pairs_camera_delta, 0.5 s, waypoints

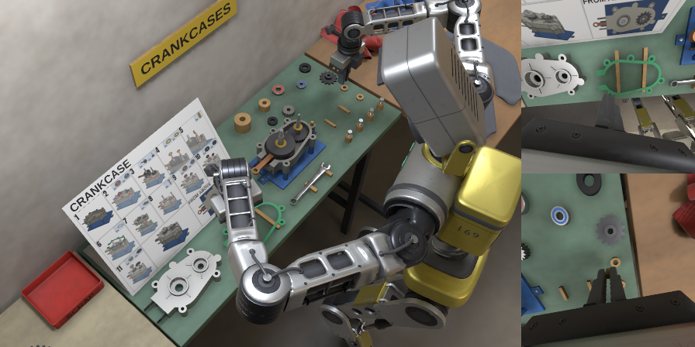R 253 -292 1669, 0 56 83, 66 -62 42, 8. L -53 116 1310, 1 56 83, 86 -42 28, 0. Base. Camera 1282, 0 -56 -83

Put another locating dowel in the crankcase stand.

R: position x=-139 y=+86 z=-121 rotation rx=-0.1 ry=+3.4 rz=+4.7 grip=-8 | L: position x=+0 y=+0 z=+0 | base forward=+0 left=+0 turn_left=+0.0
